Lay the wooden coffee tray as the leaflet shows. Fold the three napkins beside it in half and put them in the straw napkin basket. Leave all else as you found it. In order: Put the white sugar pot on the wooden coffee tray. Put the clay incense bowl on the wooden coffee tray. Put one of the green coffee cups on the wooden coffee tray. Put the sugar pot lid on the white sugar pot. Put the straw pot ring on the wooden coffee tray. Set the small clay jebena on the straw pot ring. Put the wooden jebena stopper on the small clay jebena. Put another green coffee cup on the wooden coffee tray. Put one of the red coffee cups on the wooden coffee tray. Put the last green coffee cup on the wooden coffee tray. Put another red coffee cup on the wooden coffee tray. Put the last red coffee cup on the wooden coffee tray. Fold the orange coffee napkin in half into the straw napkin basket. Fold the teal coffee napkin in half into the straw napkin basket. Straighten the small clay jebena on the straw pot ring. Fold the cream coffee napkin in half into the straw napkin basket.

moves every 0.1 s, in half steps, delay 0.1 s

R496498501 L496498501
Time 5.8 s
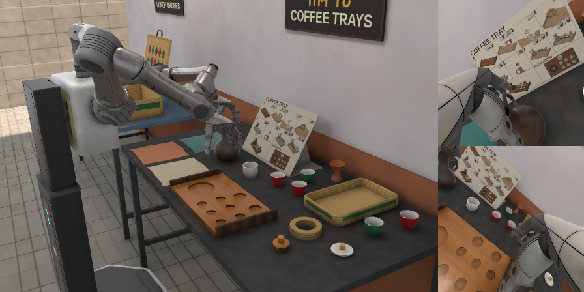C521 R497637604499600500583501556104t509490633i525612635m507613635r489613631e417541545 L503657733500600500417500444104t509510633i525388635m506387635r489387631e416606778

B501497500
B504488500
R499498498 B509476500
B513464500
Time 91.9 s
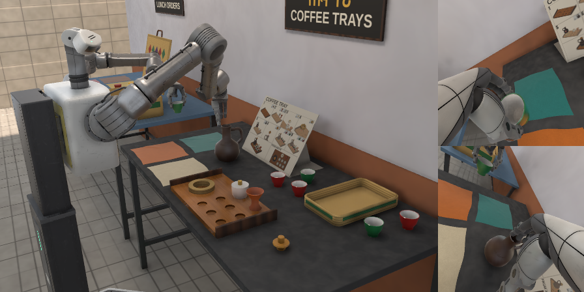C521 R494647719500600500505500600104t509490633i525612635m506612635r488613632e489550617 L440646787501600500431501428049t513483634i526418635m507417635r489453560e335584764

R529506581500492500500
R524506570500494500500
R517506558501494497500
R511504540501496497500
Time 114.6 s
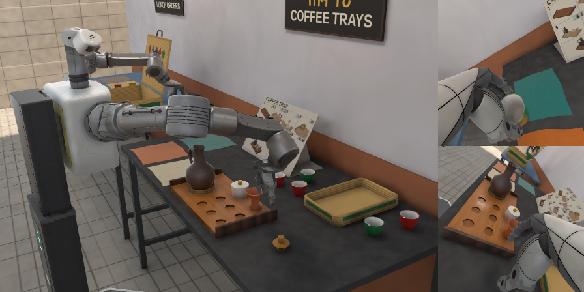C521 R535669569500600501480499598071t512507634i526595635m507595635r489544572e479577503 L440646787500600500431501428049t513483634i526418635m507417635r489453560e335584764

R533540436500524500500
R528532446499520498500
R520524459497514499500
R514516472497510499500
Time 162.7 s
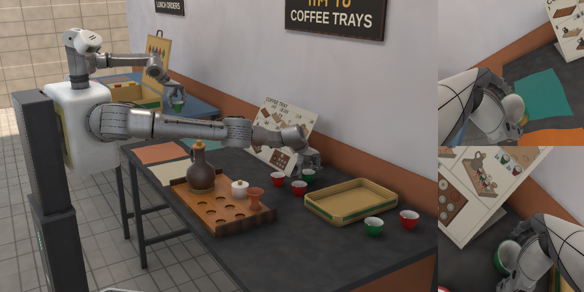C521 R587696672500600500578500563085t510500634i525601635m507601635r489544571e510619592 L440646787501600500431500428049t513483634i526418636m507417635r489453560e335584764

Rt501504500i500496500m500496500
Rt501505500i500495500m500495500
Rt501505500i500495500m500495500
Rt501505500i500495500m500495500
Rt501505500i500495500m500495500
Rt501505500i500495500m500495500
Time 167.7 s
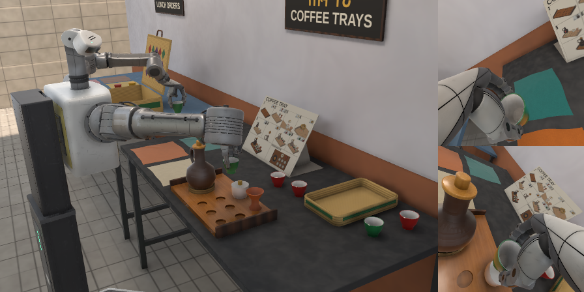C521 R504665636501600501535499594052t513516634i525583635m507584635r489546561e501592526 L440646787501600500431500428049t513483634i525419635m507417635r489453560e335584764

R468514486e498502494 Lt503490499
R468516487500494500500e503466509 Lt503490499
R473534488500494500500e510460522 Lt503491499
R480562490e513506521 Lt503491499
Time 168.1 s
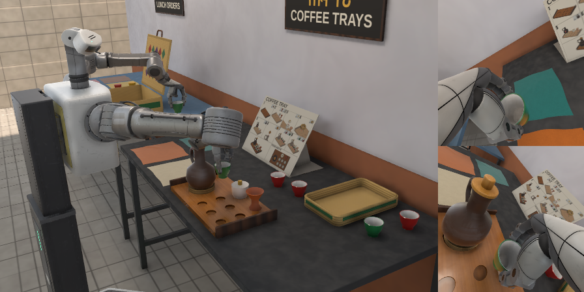C521 R496668633500600500531500595052t513516634i525583635m507584635r489546561e500590525 L440646787500600500431500428049t513483634i525418635m506417635r489453560e335584764

R487578494499498503500e515548518 Lt503491499
R496574495e512556511 Lt503491499
R499556496e508542512 Lt503491499
R497540497 Lt503491499
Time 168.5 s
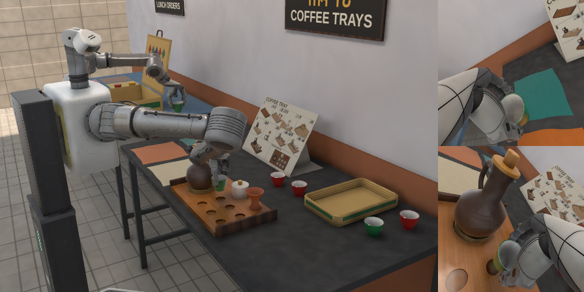C521 R494682632500600499529501596052t513516634i525583635m507584635r489546561e502595528 L440646787500600500431500428049t513483634i525418635m506417635r489453560e335584764

R497524499
hold
hold
hold
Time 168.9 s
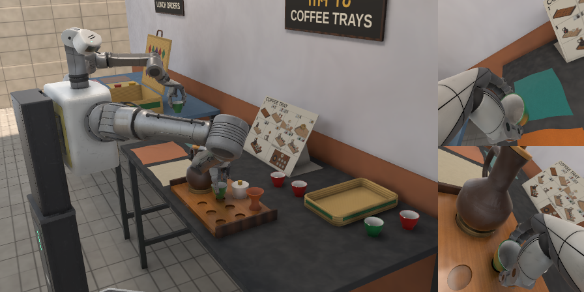C521 R493689632499600500529501596052t513516634i525583635m507584635r489546561e503600529 L440646787501600500431501428049t513483634i525418635m506417635r489453560e335584764

hold
R499498498
R500498500
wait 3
R499500498501500497500
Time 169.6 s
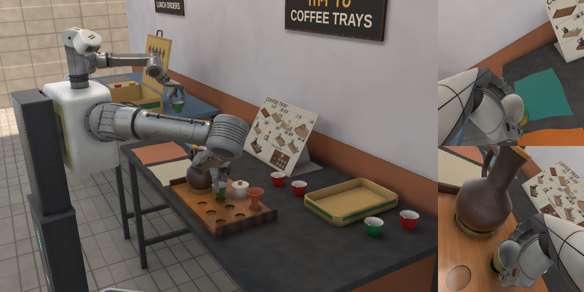C521 R494689632499600500529501596052t513516634i525583635m507584635r489546561e503600529 L440646787500600500431500428049t513483634i525418635m506417635r489453560e335584764

R499504498501500496500
R499506498
R499508498
R499510498
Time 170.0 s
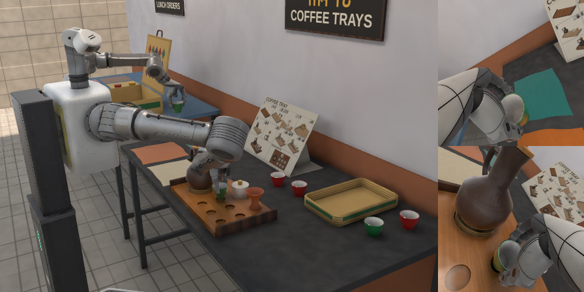C521 R494690632501600500529500596052t513516634i525583635m507584635r489546561e503601529 L440646787501600500431500428049t513483634i525418635m506417635r489453560e335584764

R497510499
R497508499
R499508498
R499508498
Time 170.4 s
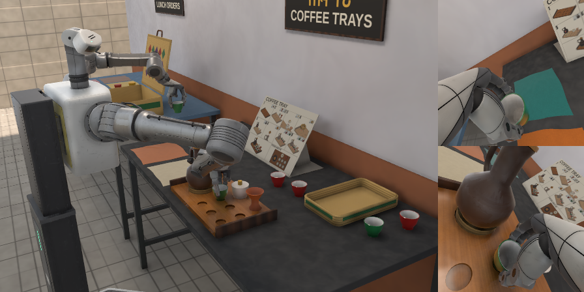C521 R494692632501600500529500596052t513516634i525583635m507584635r489546561e503603529 L440646787501600500431500428049t513483634i525418635m506417635r489453560e335584764

R499508498
R497506499
hold
hold
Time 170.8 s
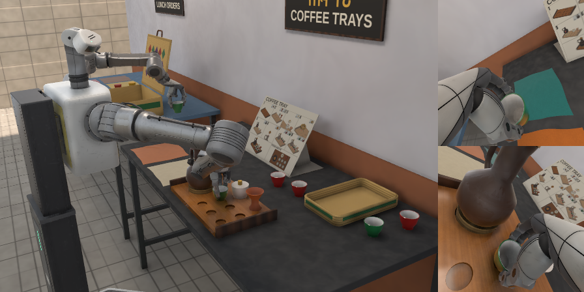C521 R494693632501600500529500596051t513516634i525583635m507584635r489546561e503604530 L440646787501600500431501428049t513483634i525418635m506417635r489453560e335584764

R499498498
Rt500510499i500496500m499496500r500501499
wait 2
Rt500509499m500495499
Rt500509499
Rt500505500i500498500m500497500
Rt500501500i500499500m500499500
Rt500499500i500501500m500501500
Rm500501500
Rt500499500i500502500m500502500
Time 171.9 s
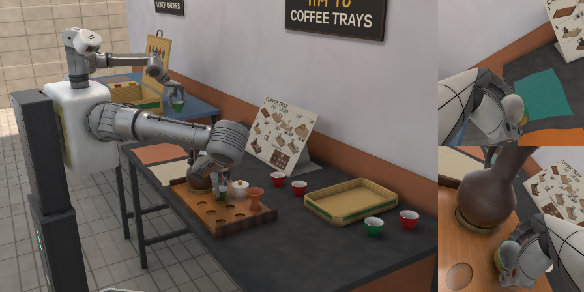C521 R494693632501600500529500596054t513514634i526584636m506585636r489547560e503604530 L440646787501600500431500428049t513483634i525418635m506417635r489453560e335584764

Rt500499500
Rt499496500i500505500m500505500
Rt499493500i500509500m500508500r500498505 Lt500491499m501504499
Rt498491500i500511500m500510500r500497507
Rt499493500i500509500m500508500r500498508
Rr500499506 Lt500491499
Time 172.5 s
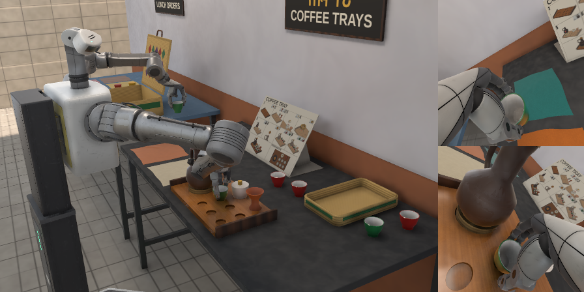C521 R494693632501600500529500596069t512508634i526593636m506593636r489545564e503604530 L440646787501600500431500428049t513483634i525418635m507417635r489453560e335584764

Rr500499504 Lt500491499
Rm501501500 Lt500491499
Rr500500502 Lt500491499
Rr500500501 Lt500491499
Lt500491499
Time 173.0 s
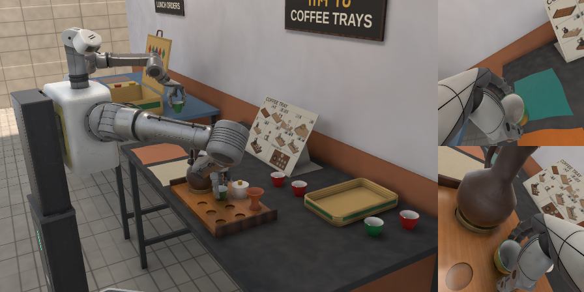C521 R494693632501600500529500596078t511504634i526598636m507598636r489543571e503604530 L440646787501600500431500428049t513483634i525418635m507417635r489453560e335584764

Lt500491499
R499496496 L499494498t500491499
R499484496e501484502 L499482498t500491499e504486501
R499466498e501468504 L499464498t500491499e504470501
R497452499e501456504 L497450497t500491499e504460501
R497452499e501456502 L497450497t500491499e504462501
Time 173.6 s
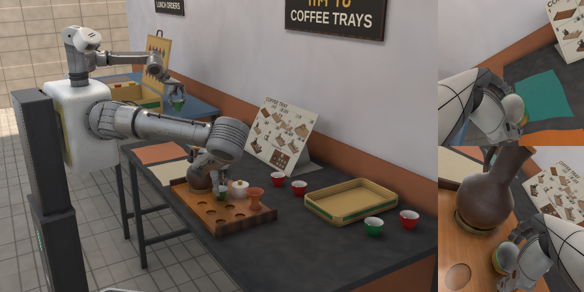C521 R494690632501600500529500596078t511504634i526598636m507598636r489543571e503601529 L440642787501600500431501428049t513483634i525418635m507417635r489453560e335581764

R499460498e501464504 L497458499t500491499e505466503
R499462498e501464504 L499462498t500491499e505464503
R499468498e502466506 L499468498t500491499e507462502
R499480498e502480506 L499480498t500491499e507476502
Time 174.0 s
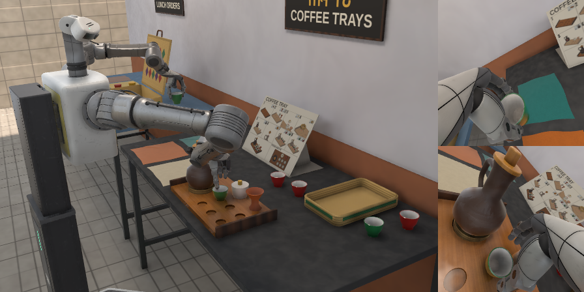C521 R494680632501600500529500596078t511504634i526598636m507598636r489543571e503592529 L440633787500600500431500428049t513483634i525418635m507417635r489453560e335572764

Lt500491499
Lt500491499
Lt500491499
R497498499 Lt500491499
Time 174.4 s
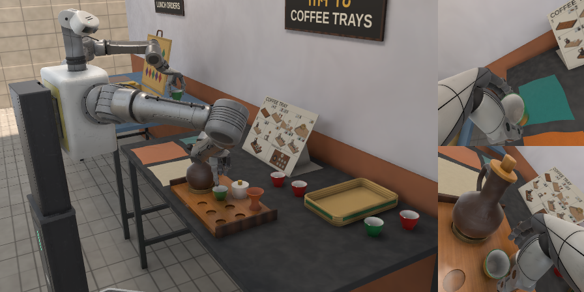C521 R494678632501600500529500596078t511504634i526598636m507598636r489543571e503590529 L440631787500600500431500428049t513483634i525418635m507417635r489453560e335569764

R497498499t500499500i500501500m500501500 Lt500491499
R497486499t499497500i500503500m500504500 Lt500491499
R499470498 Lt500491499
R514456497500504500500 Lt500491499
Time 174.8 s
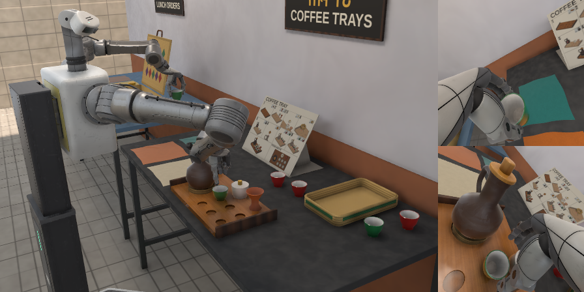C521 R494676632501600500529500596082t511502634i526600636m507600636r489543571e503589529 L440631787501600500431500428049t513483634i525418635m507417635r489453560e335569764

R531450498500508500500 Lt500491499
R556464498500516500500 Lt500491499
R580484499500522500500 Lt500491499
R592496497500526500500 Lt500491499
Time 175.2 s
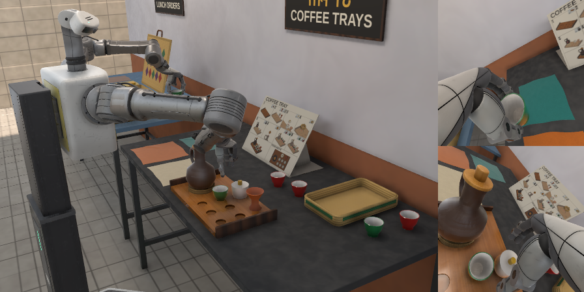C521 R503669632501600500537500593085t510501634i526601636m507602636r489543571e502582528 L440631787501600500431501428049t513483634i525418635m507417635r489453560e335569764

R594500498500528500500e508492516 Lt500491499
R594500498501528497500e509496520 Lt500491499i500505499
R594500498501528497500 Lt500491499
R592502497499526498500 Lt500491499
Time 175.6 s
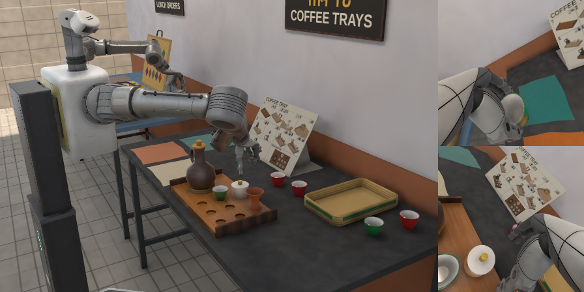C521 R523669632501600500554500584085t510501634i526601636m507602636r489543571e503580530 L440631787501600500431501428049t513483634i526419635m507417635r489453560e335569764

R594500498499526498500 Lt500491499
R594500498499528498500 Lt500491500
R594500498501528497500 Lt500491500
R592502497501526497500e515506539 Lt500491499
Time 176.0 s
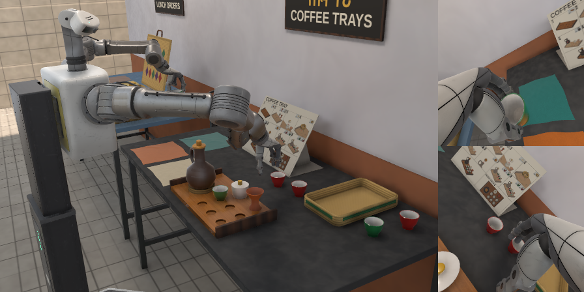C521 R543669632500600499570500572085t510501634i526601636m507602636r489543571e505580534 L440631787501600500431501428049t513484634i526419635m507417635r489453560e335569764

R592502497499526498500e517508543 Lt501490499
R592500499499528498500e517510545
R592500499499528498500
R594500498499526498500
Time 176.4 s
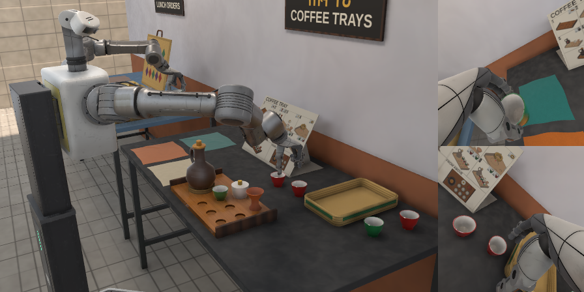C521 R563670632500600499583500556085t510501634i526601636m507602636r489543571e508582542 L440631787501600500431501428049t513484634i526419635m507417635r489453560e335569764

R594502498499526498500
R594500498501528497500
R590500497501528497500
R582500498499524498500e513518570
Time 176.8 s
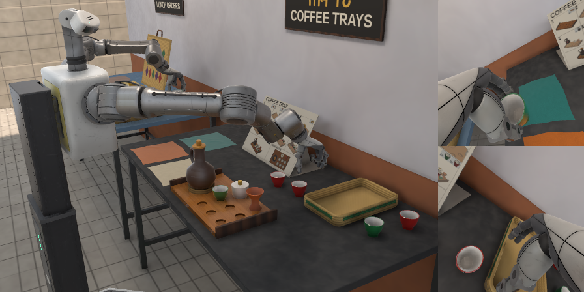C521 R583671632499600500592501539085t510501634i526601636m507602636r489543571e511584552 L440631787500600500431501428049t513484634i526419635m507417635r489453560e335569764

R569500498499520498500
R552500499499516498500
R537500498499512498500
R518500498
